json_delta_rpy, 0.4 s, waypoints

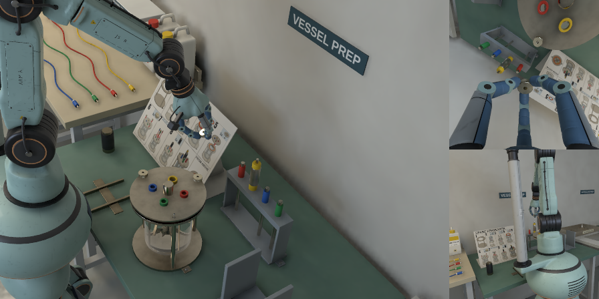R 392 -166 1149, 37 -14 -92, 0 99 -15, 19, tips 0 -15 146, 16 10 146, -16 9 146. Base. Camera -228 -1088 2036, 46 61 -65, 84 -54 8

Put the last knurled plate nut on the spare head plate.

{"arm": {"position": {"x": -116.0, "y": -85.7, "z": -40.9}, "rotation": {"roll": 3.5, "pitch": 18.8, "yaw": 18.2}, "grip": 0.03, "thumb": {"thumb_x": 0.0, "thumb_y": 12.4, "thumb_z": -6.0}, "index": {"index_x": -16.7, "index_y": -9.6, "index_z": -9.1}, "middle": {"middle_x": 15.0, "middle_y": -9.2, "middle_z": -8.9}}, "base": {"forward": 0.0, "left": 0.1, "turn_left": 0.0}}
